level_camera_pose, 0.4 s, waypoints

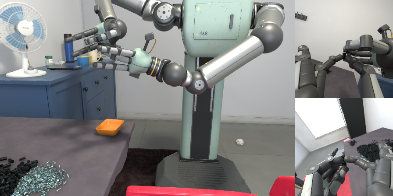R -148 -7 641, -13 17 -98, -95 28 17, 1, tips 0 -11 129, 23 90 138, 0 8 131, -23 91 138. L -131 18 648, -93 -36 -8, 0 -21 98, 6, tips 0 13 145, 23 -93 137, 0 -11 146, -23 -94 136. Camera 334, 0 26 97, 100 0 0
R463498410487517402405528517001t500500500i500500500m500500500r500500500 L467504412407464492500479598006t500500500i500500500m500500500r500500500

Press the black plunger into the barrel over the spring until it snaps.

R463499410487518402406528517000t500503499m500498499 L467504412407465492499479598000t500497499i500497498m500504499
